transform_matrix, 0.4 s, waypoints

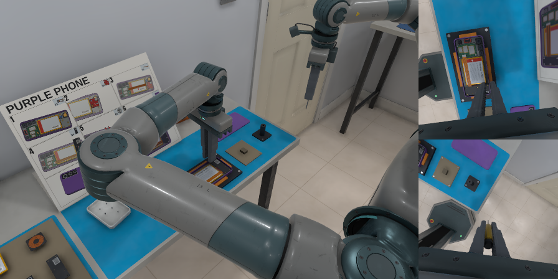R 460 -287 999, 0 0 -100, 36 -93 0, 14. L 561 61 894, 0 0 -100, 100 -2 0, 13. Base. Camera 83 537 1545, 53 -53 -66, -70 -71 0
right matrix: 0.931 0.364 0.001 0.460 0.364 -0.931 -0.001 -0.287 0.001 0.001 -1.000 0.999; gripper: 0.014
left matrix: 0.019 1.000 -0.001 0.561 1.000 -0.019 0.000 0.061 0.000 -0.001 -1.000 0.894; gripper: 0.013
base: 0.000 0.000 0.000

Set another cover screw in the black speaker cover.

right matrix: 0.931 0.365 0.001 0.460 0.365 -0.931 -0.002 -0.287 0.000 0.002 -1.000 1.000; gripper: 0.000
left matrix: -0.093 0.996 -0.001 0.585 0.996 0.093 -0.004 0.221 -0.004 -0.001 -1.000 0.898
